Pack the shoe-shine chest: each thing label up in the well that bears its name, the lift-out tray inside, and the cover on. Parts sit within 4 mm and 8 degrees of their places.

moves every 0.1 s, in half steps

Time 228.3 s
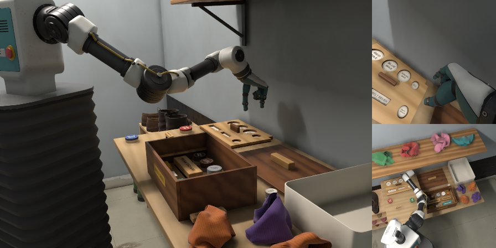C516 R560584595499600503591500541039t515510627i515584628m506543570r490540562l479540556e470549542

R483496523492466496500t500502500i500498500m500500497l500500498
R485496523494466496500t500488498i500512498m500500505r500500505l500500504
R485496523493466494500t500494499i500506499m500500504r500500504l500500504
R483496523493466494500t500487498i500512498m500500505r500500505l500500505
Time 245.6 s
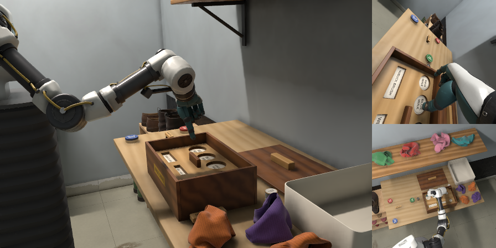C516 R499585527522598499501501600055t515499625i515595626m506543574r490540566l479539559e416558494

R496494576501528508500
R496494563502524506500
R496496536501514504500
hold
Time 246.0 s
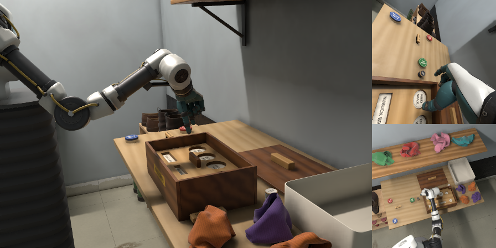C516 R499585540516599497518500598055t515499625i515595626m506543574r490540566l479539559e415561506

hold
R498498501
hold
Rt500499500i501501500m500500504
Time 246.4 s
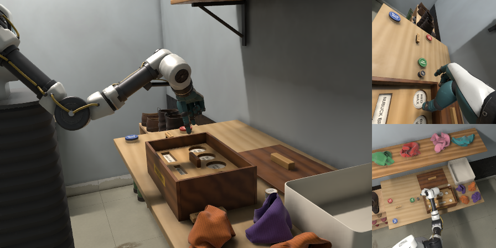C516 R499585540516599497518500598055t515499625i515595626m506543574r490540566l479539559e416561506

Rt500495500i503505500m499502521
Rt500492499i506509499m498522542
Rt500491499i507509499m500555545
Rt500493499m501554529
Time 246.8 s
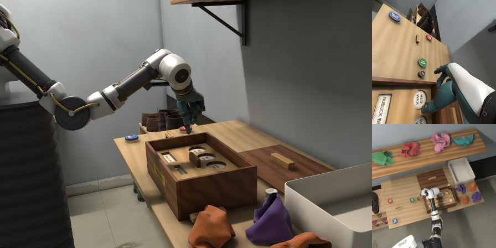C516 R499585540516599497518500598069t515493624i520602625m505553607r490540566l479539559e416561506

Rm502541509
Rm501518500
hold
hold
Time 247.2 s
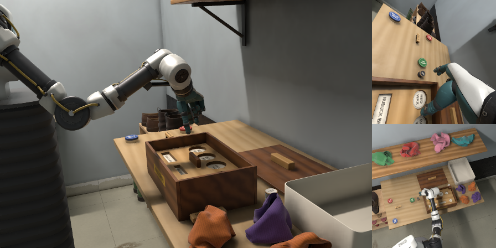C516 R499585540516599497518500598096t516488623i524606624m506605625r490540566l479539559e416561506

hold
hold
R497496527501510502500t499516502i500490501m500490500
R497496555500522506500t499517502i500488501m500488500
R498496575501528508500i500487500m500489500
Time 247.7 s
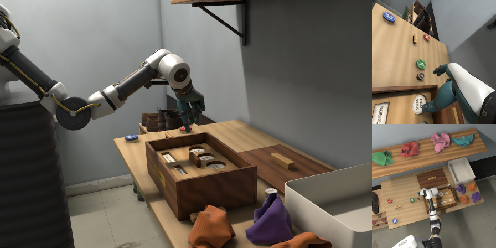C516 R499585543515599497523500597090t515495624i523599626m506601626r490540566l479539559e415562512

R498496586504532509500t500504500i500496500
R499500588504536509500t500502500i500495500m500495500
R498506586504536509500m500495500
R497524584505534509500t500503500i500499500m500499500
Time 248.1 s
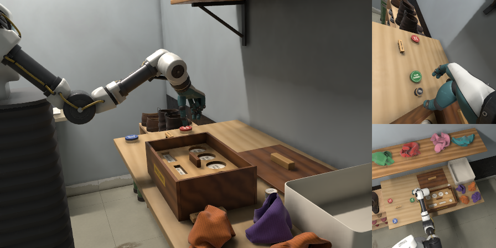C516 R499586561506600496546500589072t515504625i523590626m506591625r490540566l479539559e413561530

R497546578505530507500t501512500i500496500m500496500r500500498l500501498
R498570558503522503500t500502500i500498500m500498500r499500500l500501500
R497580537503514501500t500508500i500494500m500493499r500500498l500500498
R496578518503508501500t500494500i500502500m500501500r500500501l500500501
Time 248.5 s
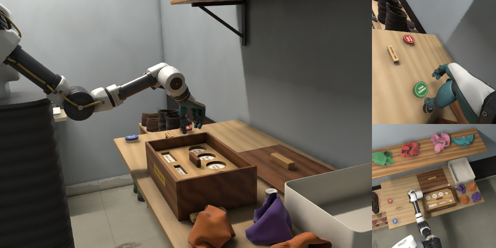C516 R499598576500600499563500578062t515511625i523587626m506588625r490540565l479540559e409561539

R498560507m500502500
R498532501i500503500
R498508501m500501500
R496498501
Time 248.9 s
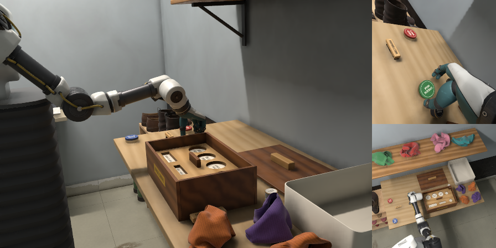C516 R499609578500600500565500576067t515506625i523588626m506589625r490540566l478539559e408561539

hold
R498498501
R498506501
R496514501500502500500
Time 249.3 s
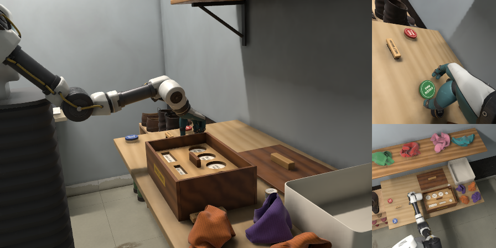C516 R499610578500600500565500576068t515506625i523588626m506589625r490540566l478540559e408561539

R496518501
R496516501
R498516501
R497516499
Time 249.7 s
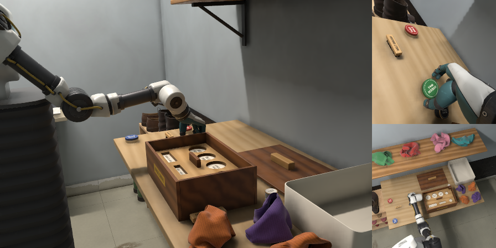C516 R498614578500600500565500576068t515506625i523588626m506589625r490540566l478540559e408561538

R497508499
hold
hold
hold
Rt500510500i500489500m500488500
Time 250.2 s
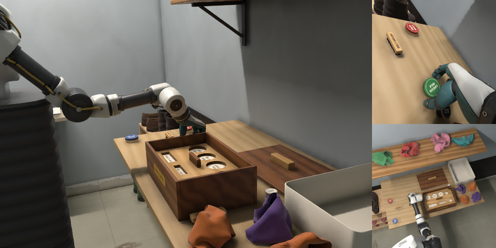C516 R498616578500600500565500576068t515506625i523588626m506589625r490540566l478540559e408562538

hold
Rt500509500i500489500m500488500
Rt500498500m500498500
Rt500502499i500499499m500499499
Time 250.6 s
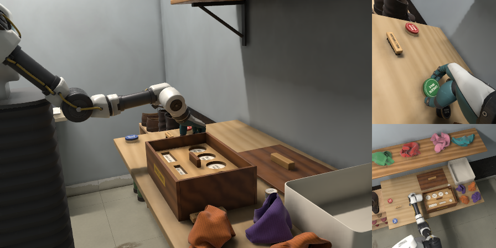C516 R498616578500600500565500576051t515512625i524578626m506578626r490540566l478540559e408562538

Rt500509499i500498500m500497499r500500498l501500498
Rt501516498i500496499m500495498r500500497
Ri499494500m500494499l501500497
R498488501t501515498i499491499m500491498r500500497
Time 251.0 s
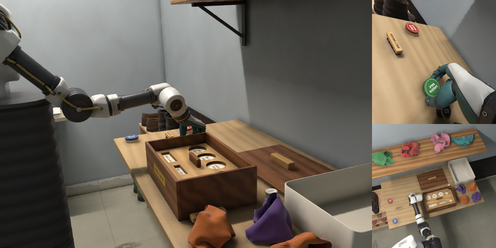C516 R498616578500600500565500576050t515514624i524578625m506579625r490540564l479540558e408562538

R498474501r500500497l500500498
R497456499l500500498
R499438496499504498500r500500497l500500498
R501424487500508500500
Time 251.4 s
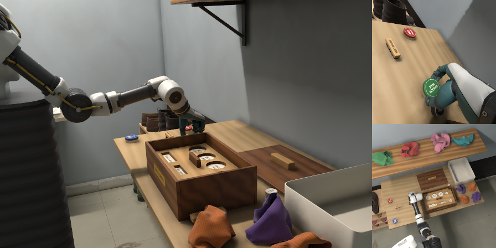C516 R499607577501600500566500575049t515514624i524577626m506578625r490540560l479540555e407562539

R504414475500514500500r500501497l500501498
R507410461498520501500
R508420448498528501500
R513436438500532500500r500501499l500501498
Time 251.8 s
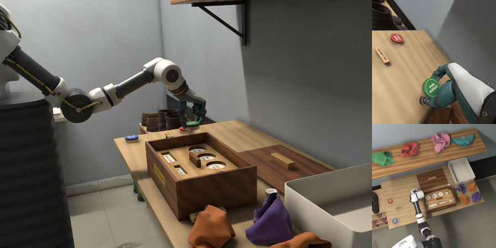C516 R500591571500600500575500566049t515514624i524577626m506578625r490541558l478541553e408562537

R512452434500534500500
R512464434500534500500
R512474436500536500500r499501499
R512484436500536500500
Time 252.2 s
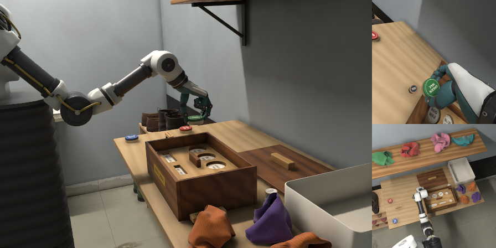C516 R503582554500600500591499542049t515514624i524577626m506578625r490542557l478541551e410563530

R512488434498534501500
R512492434498534501500
R512494434500534500500
R512496434500536500500
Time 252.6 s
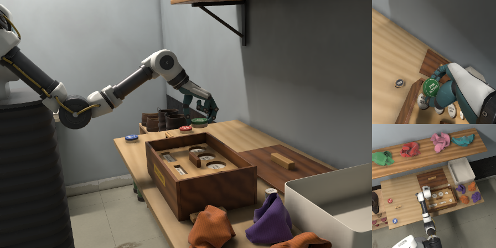C516 R506581539500600500599500516049t515514624i524577626m506578625r490542556l478541551e411564523

R512496434499536498500
R512498434499536498500
R512500434498534501500
R512500436498534501500
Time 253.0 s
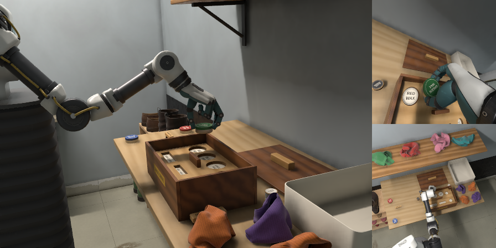C516 R509581524500600500599500490049t515514624i524577626m506578625r490542556l478541551e412564516

R513502433499534498500
R512508434499534498500
R512512434500536500500
R512522436500534500500
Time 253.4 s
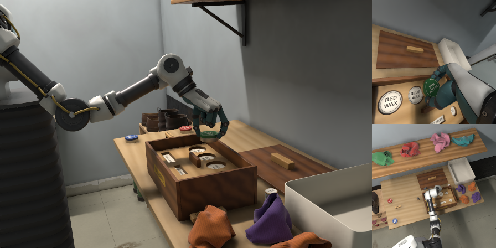C516 R513584509500600500593500464049t515514624i524577626m506578625r490542556l478541551e414562510

R512534440497532499500
R506544453498526501500
R501546470500516500500
R499536485499508498500
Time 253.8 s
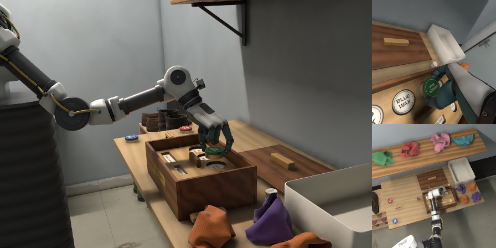C516 R515593499500600500585500447049t515514624i524577626m506578625r490542556l478541551e415561507

R499516496
hold
hold
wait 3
R499494503
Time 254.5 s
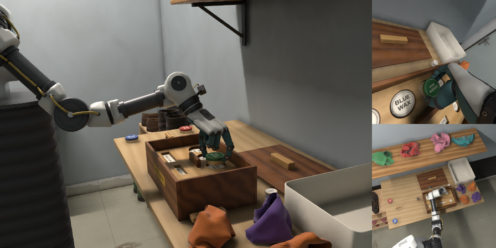C516 R515596498500600499584499446049t515514624i524577626m506578625r490542556l478541551e415562507

hold
hold
hold
R497498499502500499500
R497500497504500499500
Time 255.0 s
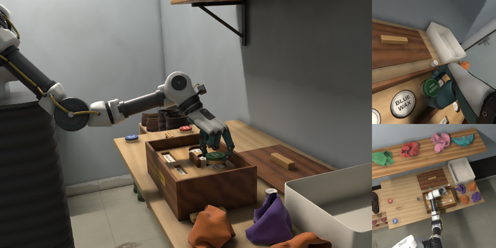C516 R515596498501600500584500446049t515514624i524577626m506578625r490542556l478541551e415562507

R497502499
R498504501
R498506501
R498508501
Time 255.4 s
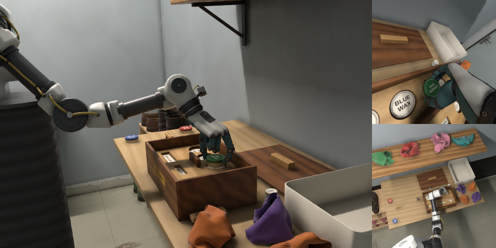C516 R515597498501600501584500446049t515514624i524577626m506578625r490542556l478541551e414562506

R496508501
R496506501
R498502501
hold
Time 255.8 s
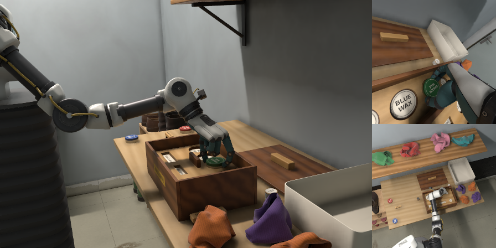C516 R515600498501600501584500446049t515514624i524577626m506578625r490542556l478541551e414562506

hold
Rt501511499i499494499m500494499
Rt500504500i500498500m500498500
R496496501t500499500i500501500m500501500
Rt500497500i500504500m500503500
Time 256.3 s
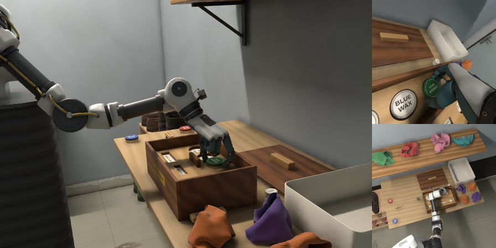C516 R515600498501600501584500446051t515512625i524578626m506578625r490542556l478541551e414562506

Rt500495500i500505500m500505500
Rt500493500i500509500m500509500r500500503l500500503
Rt500496500i500507500r500499504l500499503
Rt500499500i500504500m500506500r500498507l501498506
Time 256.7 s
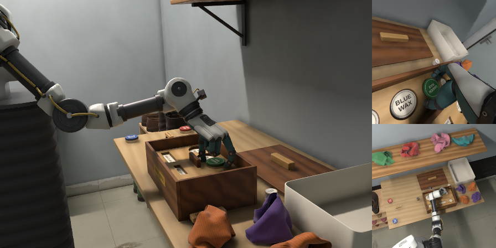C516 R515600498501600501584500446065t515506625i524586626m506586625r490542559l478541553e414562506

R498494501m500503500l501499504
R499484503m500502500r500499505l500500503
R498468505500498500500m500499500r500500502l500500502
R495454510500492500500r500500502
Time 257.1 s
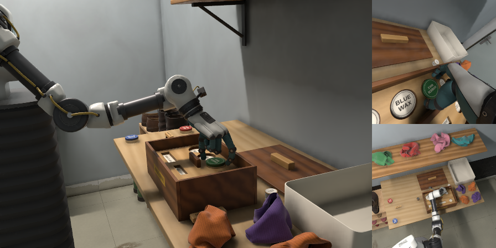C516 R515597498501600501584500446066t515507625i524587626m506589625r490540565l478540558e414562506

R494446517498486501500
R492446529496480501500l501500501
R491450540496472501500
R490458547496466501500
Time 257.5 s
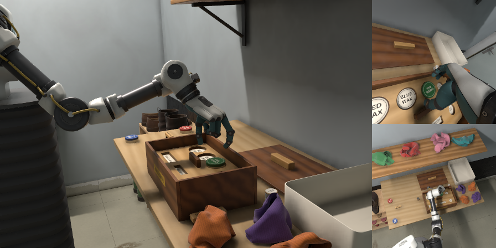C516 R514586504500600499591499460066t515507625i524587626m506587625r490540566l479540559e415562507

R488466549496464501500l500499501
R488476549496464501500
R488482547496464501500
R488486547496464501500
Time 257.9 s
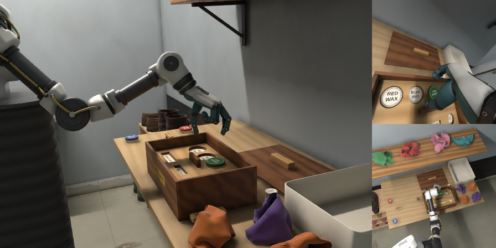C516 R512581514500600496599500486066t515507625i524587626m506587625r490540566l479539560e414562510

R488488547496464500500
R488490547496466500500
R488492547496466500500
R488492549496464500500
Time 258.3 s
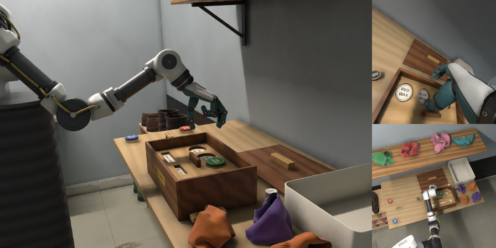C516 R510580524501600492599500513066t515507625i524587626m506587625r490540566l478539560e413563514

R488496547496464500500
R488498547496466500500
R488498547497466499500
R488496547497464497500
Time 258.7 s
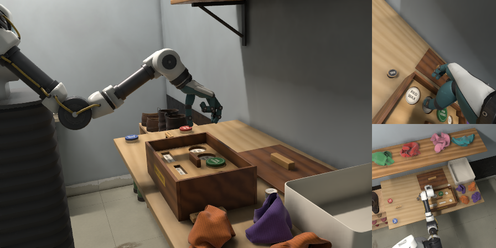C516 R508580534504599490592500538066t515507625i524587626m506587625r490540566l478539560e413563519

R486498548497464497500
R486500548497464497500
R487502545497466497500
R488506547497466497500
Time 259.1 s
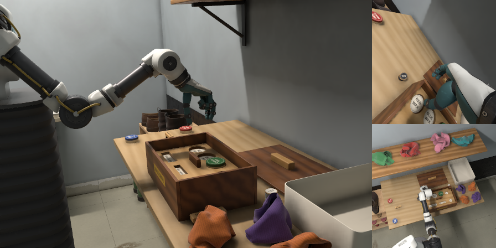C516 R506580544510599489579500562066t515507625i524587626m506587625r490540566l478539560e412563523

R488508547497464497500
R488510547497464497500
R486516548497464497500
R486526544499466496500
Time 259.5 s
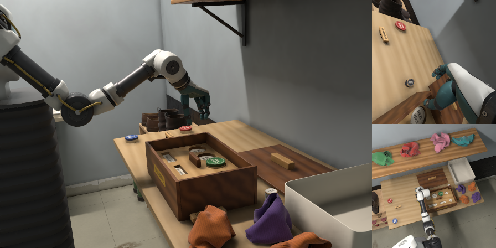C516 R504583554514598489561500579066t515507625i524587626m506587625r490540566l478539560e411562527

R489534540499470496500
R490544529499478498500
R492544520499486498500
R495528508
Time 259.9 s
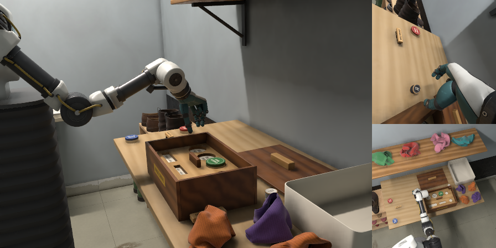C516 R502593561518598491544500590066t515507625i524587626m506587625r490540566l478539560e410563529

R497506503
hold
hold
R498510501t500509500i500490500m500495500
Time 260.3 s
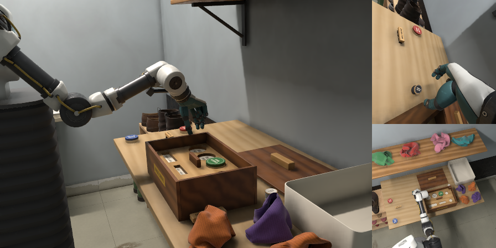C516 R502594562519598491543500590066t515507625i524587626m506587625r490540566l478539560e410563529

R498522501
R498528501500498500500t500504500i500497500m500495500
R498528501t500503500i500498500m500495500
R498528501t500502500m500495500
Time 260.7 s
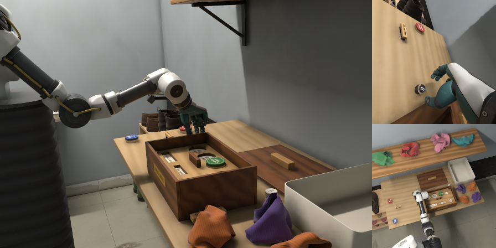C516 R502602562518598491542500591051t515514625i524579626m506580625r490540566l478539560e409564529

R496526501t500501500m500499500
R496526501t500507499i500495499m500497499r500500499l500501499
R498526501t500502500i500498500m500499500r501500500
R498526501t500507499i500496499m500496499r500500499l501500499
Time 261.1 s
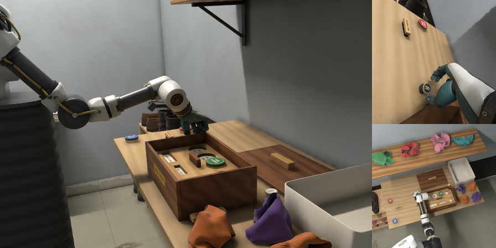C516 R502607562518598491542500591043t515519624i524575625m506578625r490540565l478539559e408565528

R498528501t500497500i500502500m500500501r500500501l501500501
R498528501t500497500
R498524501
R498512501
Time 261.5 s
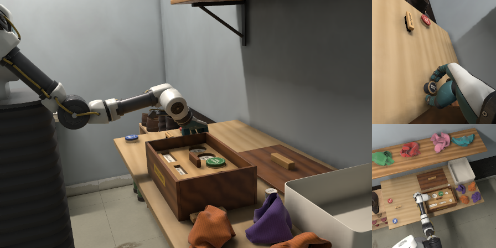C516 R503615562518598491543500591046t515517624i524577625m506578626r490540566l479539560e408565528

R496502501
hold
hold
Rt500512500i500488500m500488500
hold
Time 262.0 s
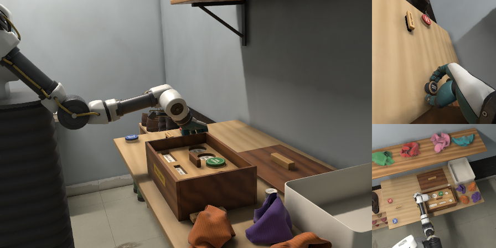C516 R502615562519598491543500591042t515518624i524575625m506576626r490540566l479539560e408565528

Rt500512500i500488500m500487499
Rt500503500
Rt500502499i499499499m500498499r500500499
Rt501509497i499497498m500497498r500500498l500500498
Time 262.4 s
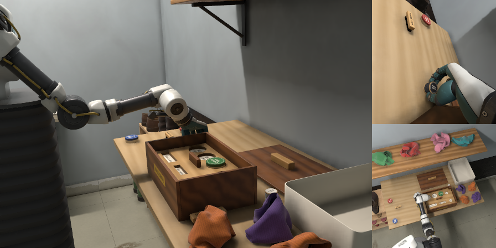C516 R502615562519598491543500591027t515524625i524566625m506566626r490540566l479539560e408565528

Rt501515496i499495498m500495498r500500497
Rm500494498r500500497l501500497
R498488501i499493499m500493498r500500497
R498474501r500500497l501500498
